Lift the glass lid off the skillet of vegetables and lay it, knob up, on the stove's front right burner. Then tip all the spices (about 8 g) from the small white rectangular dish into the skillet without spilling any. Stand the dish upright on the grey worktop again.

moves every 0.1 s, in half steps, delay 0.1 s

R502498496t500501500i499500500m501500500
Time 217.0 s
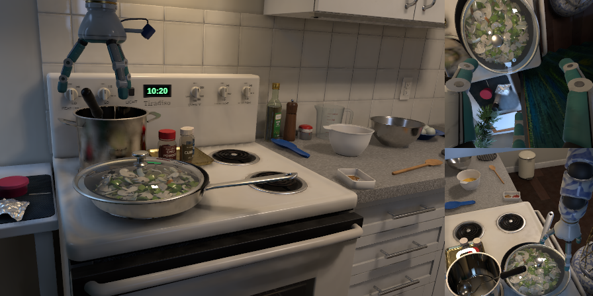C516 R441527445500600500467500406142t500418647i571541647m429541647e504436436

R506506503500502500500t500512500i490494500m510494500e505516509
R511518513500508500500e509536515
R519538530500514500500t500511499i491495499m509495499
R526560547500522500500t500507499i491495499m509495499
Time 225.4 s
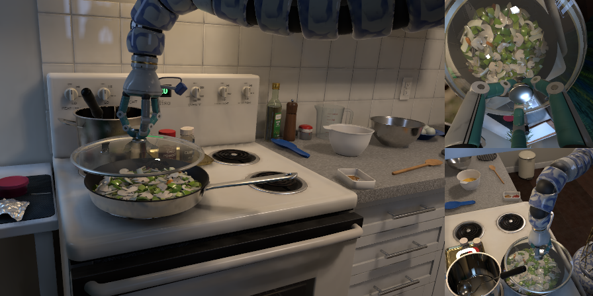C516 R455556466494600492439490421011t500488642i512507644m487507644e518483440

R556494523500510500500
R583494536500514500500
R606494550500520500500e541540474
R621496560500522500500
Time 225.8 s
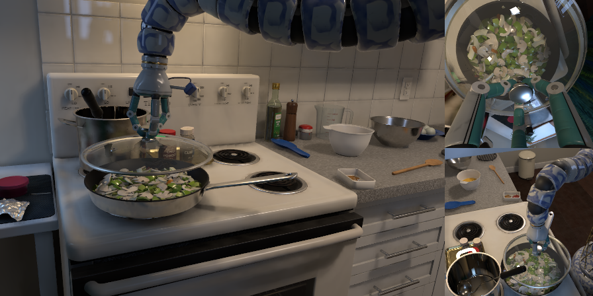C516 R460556469494600492437490423011t500488642i512507644m488507644e521487437

R631496563500524498500
R634498565502526498500
R638498565500526498500t500510495i472490480m527489480e551510509
R638498565500526498500e555500515
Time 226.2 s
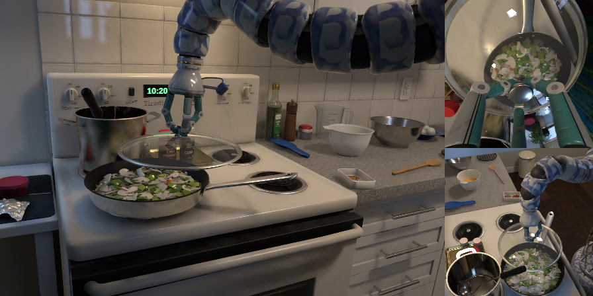C516 R481556480492599493427489432011t500488642i512507644m488507644e527494433

R636498567500526498500e556494527
R636502567500526498500
R634504567500524498500
R636508567500524498500
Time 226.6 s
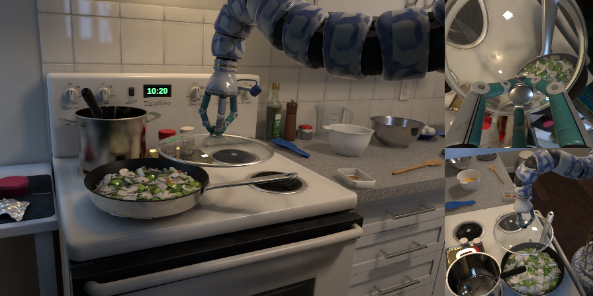C516 R503557491491599494418489444011t500488642i512507644m488507644e536494435

R634512567500524498500e560512546
R634516565500526498500e564514546
R631528563500526500500e568526551
R625542560498526500500
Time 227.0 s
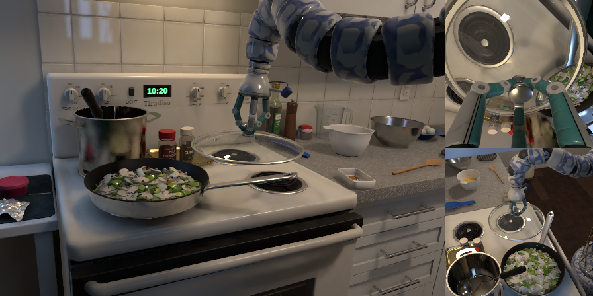C516 R525559502491600496411490455011t500488642i512507644m488507644e545496441

R613554555500528500500t500509496m528489480
R592576543500528500500
R564596526500526498500
R535600511500522500500
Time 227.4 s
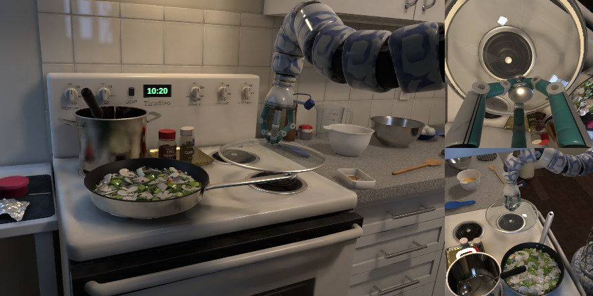C516 R543568512490599497405490469011t500488643i512507644m488507644e557503449

R516584504502516500500
R506564497
R501538494
R498516496
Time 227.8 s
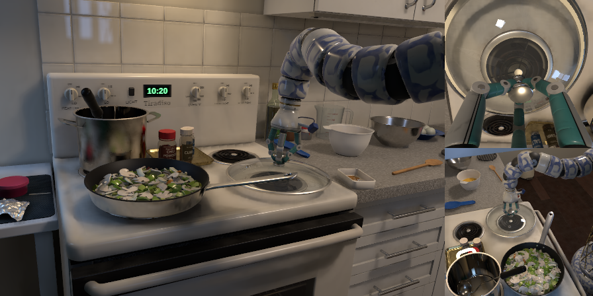C516 R547584514491600497403490479011t500488643i512507644m488507644e563512450

Re504490502
hold
Rt500508496i471491479m528489479
hold
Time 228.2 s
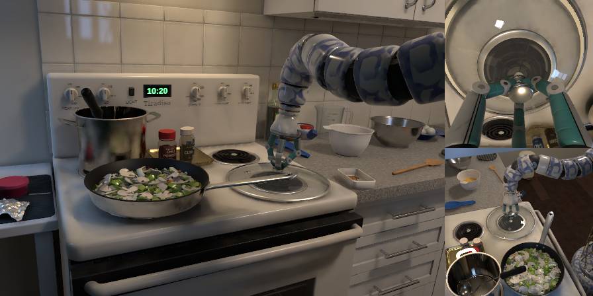C516 R547587514491600498403490479011t500488643i512507644m488508644e563513449

hold
R500496498t500506497i477492485m522490485
Rt500502499i492497496m508497496
R500494498t500499500i501500500m499500500
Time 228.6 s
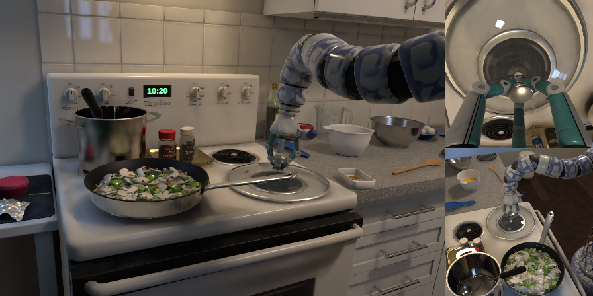C516 R547587514491600498403490479011t500488642i512507644m487507644e563512449

R502488496t500497500i503502500m497502500
R502472496500504500500t500495500i504502500m496502500
R502450496500508498500t500479502i516510501m484510501
R512420499500516498500t500467503i529517500m471517500
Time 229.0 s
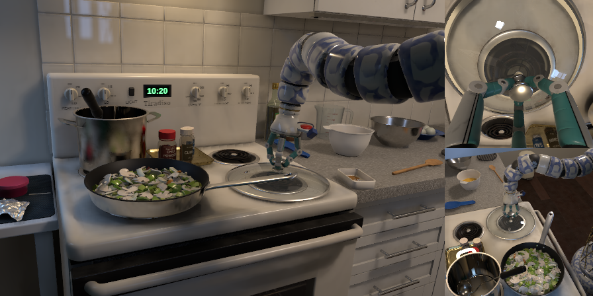C516 R547586514491600498403490480021t500484643i517510645m483510645e563512449

R528400503500524496500t500454501i542525497m459525497
R567414512500528496500t500467500i531518498m469518498
R603444520499530494500t500484500i515508500m486508500e532480527
R634470527499532494500i501500501m499500501e555494535
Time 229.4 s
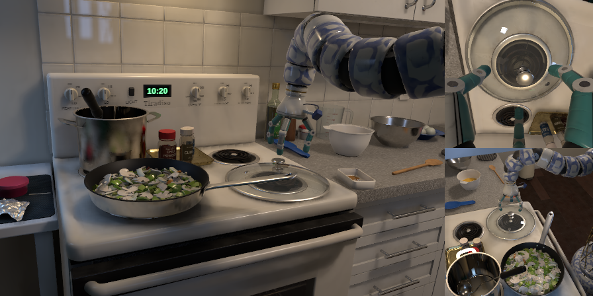C516 R553572515492600500401492492113t500437646i557533645m443533645e560506449

R646488528499532494500i497498502m503498502e570502541
R650496528499530494500
R652502527499530494500
R650512526499530494500
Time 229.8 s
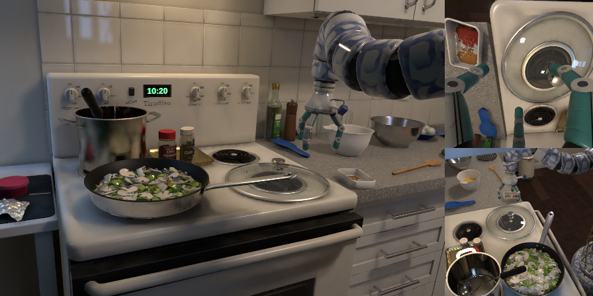C516 R575570520495600500401495510111t500437646i555532646m445532647e569506454

R646526526499532494500
R634544525499532494500
R620558523501530494500
R593558517500524496500e569524519
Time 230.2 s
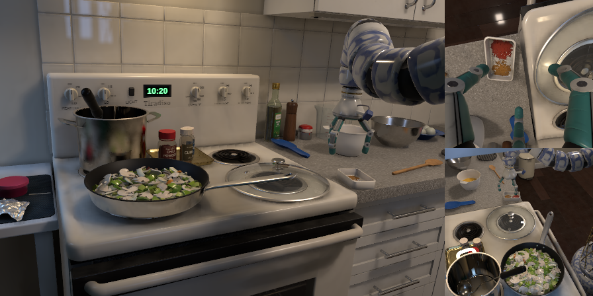C516 R598575525498600499404498527110t500437646i555531647m445532647e583510460

R565550510500518496500e549510513
R534532505502510498500e528502505
hold
hold
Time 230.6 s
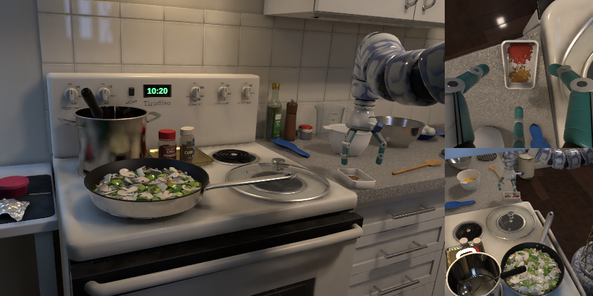C516 R608583527500600499407500536110t500437646i555531647m445532647e593513463

hold
hold
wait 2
R500512498e506500503
R500526498e512498503
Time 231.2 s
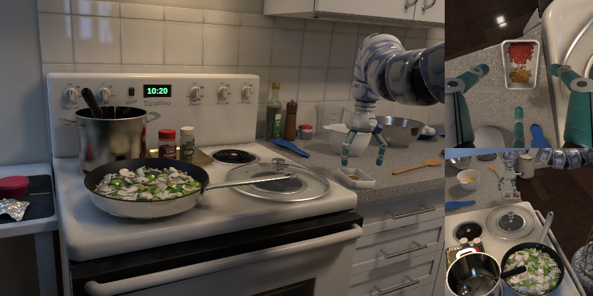C516 R609584527500600500407500536110t500437646i555531647m445532647e593513462

R498546500500498500500
R498558500
R496556500
R498546498
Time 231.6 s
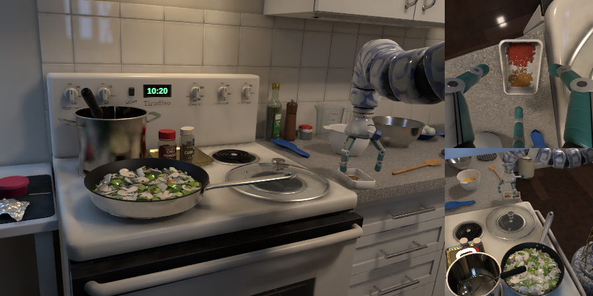C516 R608590527500600499407501536110t500437646i555531647m445532647e595514462

R500528498
hold
hold
hold
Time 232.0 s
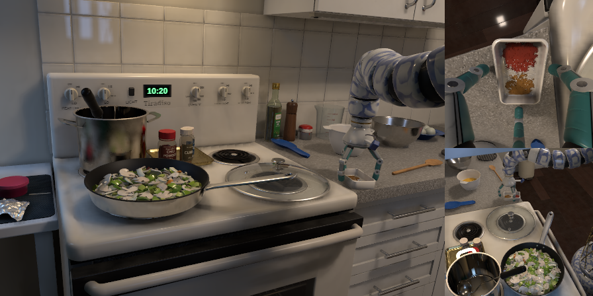C516 R608596527500600500406500535110t500437646i555531647m445532647e597517462

hold
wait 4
R500498500
hold
hold
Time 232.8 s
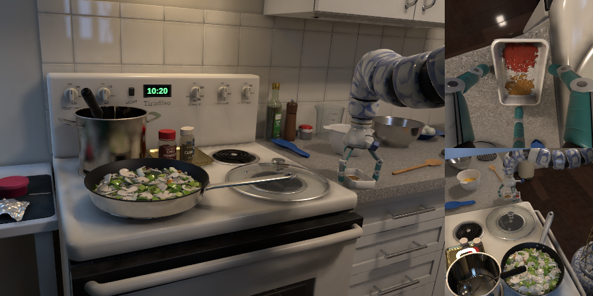C516 R608596527500600500406500535110t500437646i555531647m445532647e597517462

hold
Rt500504500i495497500m505497500
Rt500510500i490494500m510494500
Rt500510500i490494500m510494500
Rt500508500i490494500m510494500
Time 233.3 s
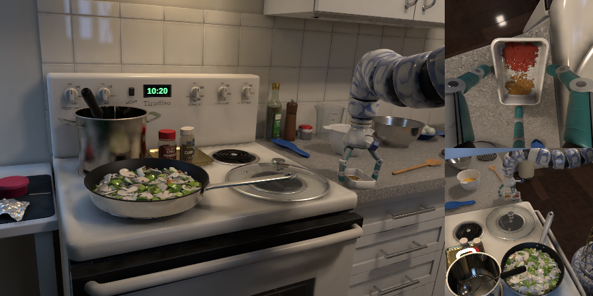C516 R608596528500600500406500535106t500439646i553530647m447530647e597517462

Rt500505500i491495500m509495500
Rt500505500i501501500m504498500
Rt500493500m504498500
Rt500501500i493495499m506496499
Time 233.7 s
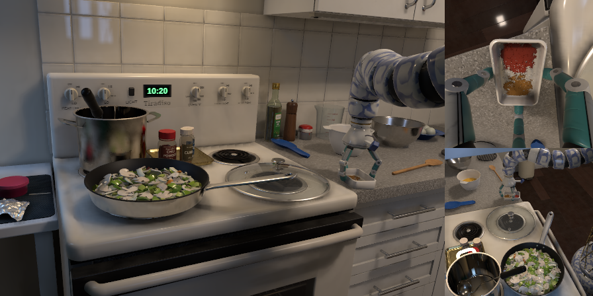C516 R608596528500600500406500535083t500448646i543525647m459524647e597517462

Rt500507500i483490497m514492497
R500498496t500516499i477486495m519489495
Ri481489496
hold
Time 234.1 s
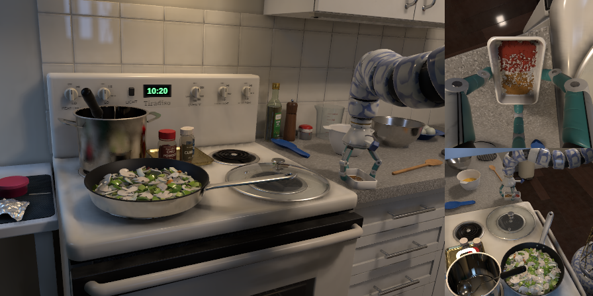C516 R608597528500600500406500535078t500447647i540523646m464520646e597517462

R500494498
R500484498
R500468498i483488496
R500446498
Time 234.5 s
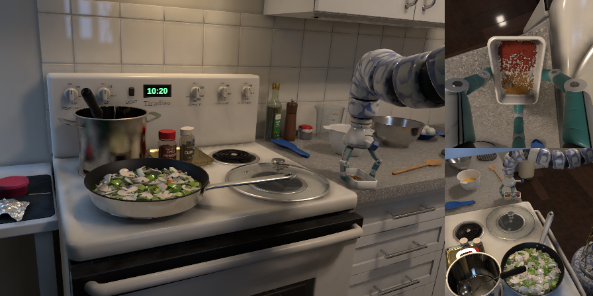C516 R608596527500600500406500535077t500447647i539523646m464520646e596517462

R500430498
R500430498
R500442498
R500462498e495474506
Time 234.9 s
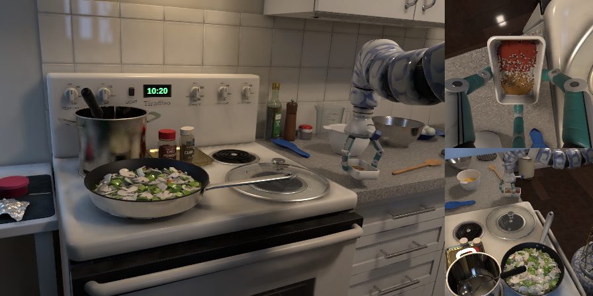C516 R608587527500600500406500535077t500447647i539523646m464520646e594513462

hold
hold
hold
hold
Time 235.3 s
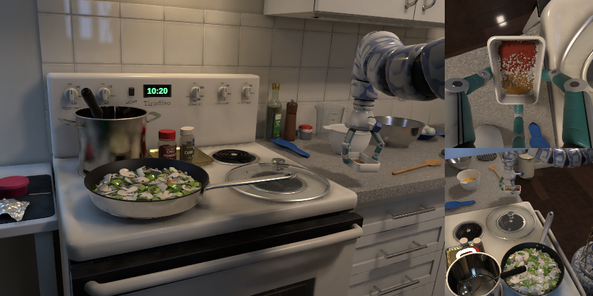C516 R608583527500600500406500535077t500447647i539523646m464520646e593510463

hold
Ri484487496m515492496
hold
R502498496
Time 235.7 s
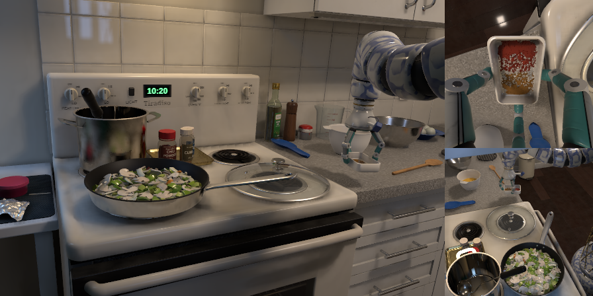C516 R608583527500600500406500535077t500447647i540523646m464520646e593510463

hold
hold
R487488493
R467476489502498500500
R436458480m514491496
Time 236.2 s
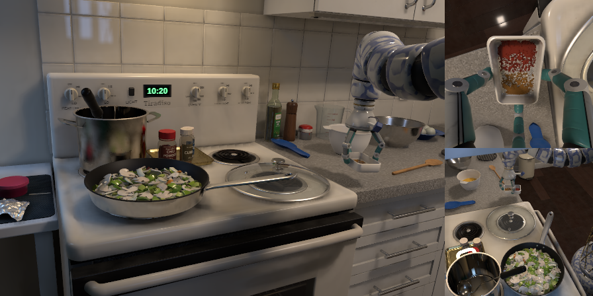C516 R608583527500600500406500535077t500447647i540523646m465520646e592510462

R410444473504496500500
R389436467504494500500
R379434462506494501500
R373436460506494501500
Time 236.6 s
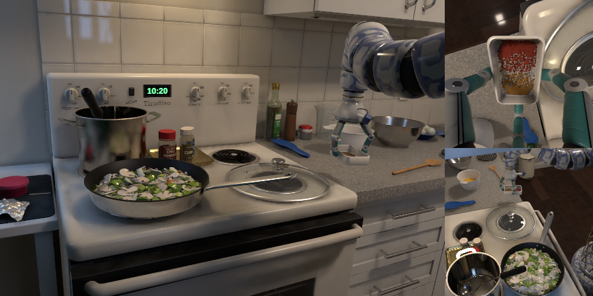C516 R595575524500600502406499533077t500447647i540523646m465520646e581507458

R367442457508494503500
R363448459510494503500
R363456457512494503500
R361464457514494503500e411464419
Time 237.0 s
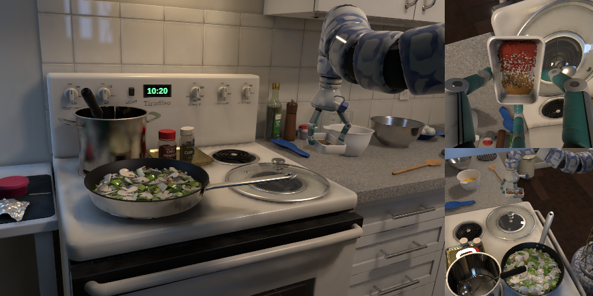C516 R575566518498600507405496530077t500447647i540523646m465520646e564501448

R360470455518494504500e414470413
R359476457520496504500e418482410
R358482452522496506500e423498404
R358484454526496506500i484486496m513491497e431506401
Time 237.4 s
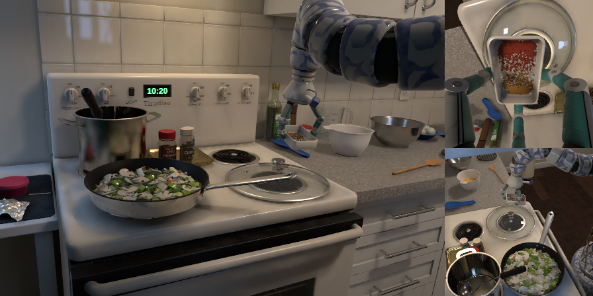C516 R552561512496599515404492527077t500447647i540523646m465520646e550497435

R358486452527494509500e436512395
R358486452529494509500
R358484452533496509500
R358486452535496509500
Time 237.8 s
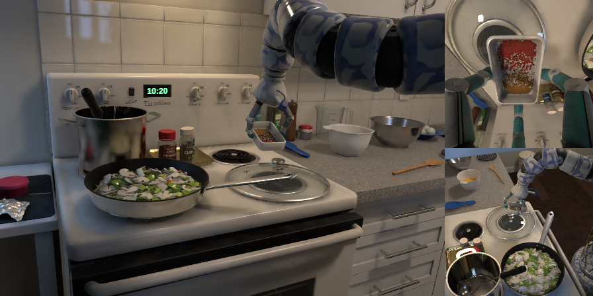C516 R532559506492596527404486523077t500447647i540522646m465519646e539498419

R358486452539496512500
R356486452541496512500
R358488450541496514500
R362488449545496514500
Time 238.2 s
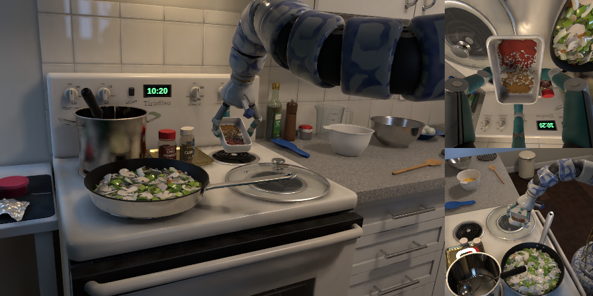C516 R506557499486587547404476517077t500446647i540522646m465519646e532501401

R370488447547498516500
R382486449551498517500
R392486450551498517500
R404486451553498517500
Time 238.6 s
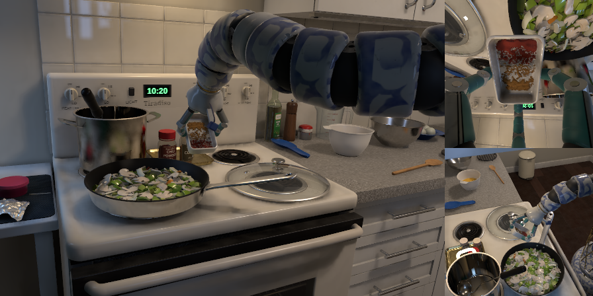C516 R485555492480572566406466509077t500446647i540522646m465519646e529509386

R414488452553498517500
R428488455552498519500
R440490458550498519500
R453492463551498517500
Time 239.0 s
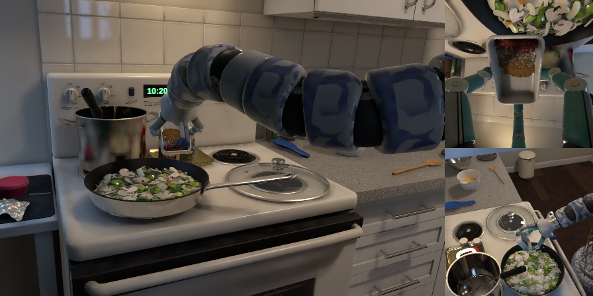C516 R470553485475550583410457498077t500446647i541521646m465519646e530523375

R467496469551498517500t500515498m511491497
R479496472551498517500
R488494475551498517500
R494490473551500517500
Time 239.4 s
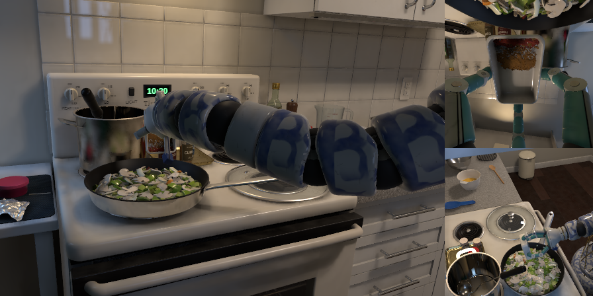C516 R463552480471523593414452485077t500446646i540521646m465519646e537540375

R498490474551500517500
R501486472549498517500
R505482472547500516500
R507484469543498516500
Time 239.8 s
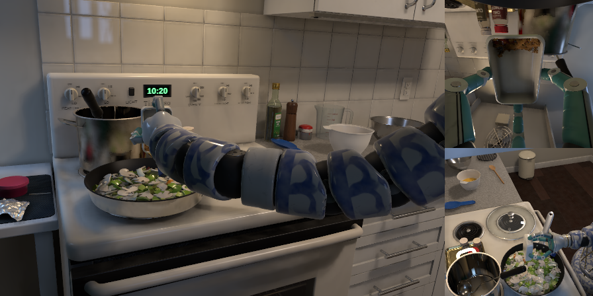C516 R462550477470494595418451471077t500446646i540521646m465518646e544552380

R511480467543500516500
R511482465541500514500
R512478461541500514500
R514480457541500514500
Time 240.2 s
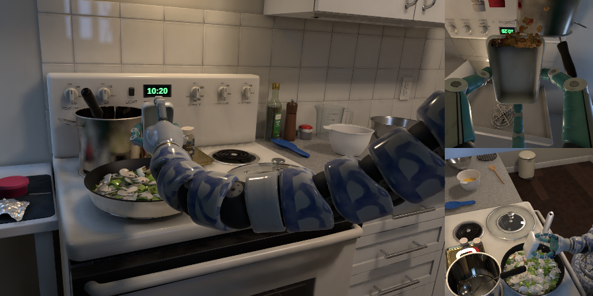C516 R464547472471469591422453459077t500446646i540521646m465518646e545557384

R514476453541500514500
R517476449541502514500
R517472449539502514500
R513474453533500511500
